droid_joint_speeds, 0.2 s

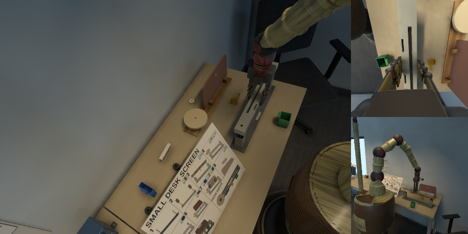R joints 31 7 36 102 0 35 -121, 445 -245 165, -1 0 -100, 100 1 -1, 41. Torso joints 249. Base. Camera 306 396 929, 43 -42 -80, -83 -53 -18

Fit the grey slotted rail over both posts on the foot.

[-0.01, 0.12, 0.09, -0.04, 0.00, -0.17, 0.01, 0.77, 0.000, 0.000, 0.000, 0.00]
